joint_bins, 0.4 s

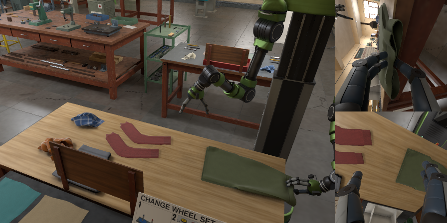R joints 35 8 120 -17 -91 -159, 426 -505 1072, 0 0 -100, -46 89 0, 126, tips 0 -75 146, 12 74 146, -12 74 147. L joints 6 14 45 42 -66 -110, 501 64 797, 12 -97 -21, -3 21 -98, 6, tips 0 8 147, 12 -16 148, -12 -14 149. Torso joints 737. Base. Camera 1629 -214 1832, -80 -30 -53, -37 93 3

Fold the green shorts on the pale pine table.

128 128 128 128 128 128 255 128 128 128 128 128 128 128 128 128 128 128 129 128 128 128 0 128 109 114 128 147 119 128 148 118 128 128 128 128
